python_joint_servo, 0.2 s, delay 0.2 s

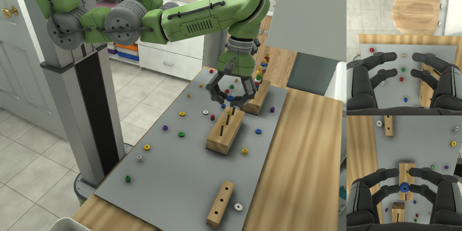R joints -15 14 73 21 113 142 -47, 580 -113 213, 2 -19 -98, -100 -5 -1, 16, tips 18 -16 131, 18 16 131, -18 17 130, -18 -16 130. L joints 9 -8 60 65 103 146 -75, 498 334 149, 0 29 -96, 100 0 0, 26, tips 18 21 131, 18 -21 131, -18 -21 131, -18 21 131. Torso joints 798. Base. Camera 713 -689 649, -36 68 -64, 88 47 0
right.servo_j([-0.261, 0.240, 1.282, 0.373, 1.971, 2.480, -0.827])
right.gripper.move(0.016)
right.move_thumb(0.018, -0.016, 0.131)
right.move_index(0.018, 0.016, 0.131)
right.move_middle(-0.018, 0.017, 0.130)
right.move_ring(-0.018, -0.016, 0.130)
left.servo_j([0.149, -0.146, 1.039, 1.129, 1.801, 2.551, -1.304])
left.gripper.move(0.026)
left.move_thumb(0.018, 0.021, 0.131)
left.move_index(0.018, -0.021, 0.131)
left.move_middle(-0.018, -0.021, 0.131)
left.move_ring(-0.018, 0.021, 0.131)
torso.move(0.798)
base.move(0.000, 0.000, 0.000)

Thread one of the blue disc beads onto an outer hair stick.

right.servo_j([-0.304, 0.241, 1.287, 0.362, 1.941, 2.532, -0.771])
right.move_index(0.018, 0.016, 0.130)
right.move_middle(-0.018, 0.012, 0.128)
right.move_ring(-0.018, -0.013, 0.129)
left.servo_j([0.149, -0.146, 1.041, 1.129, 1.800, 2.552, -1.306])
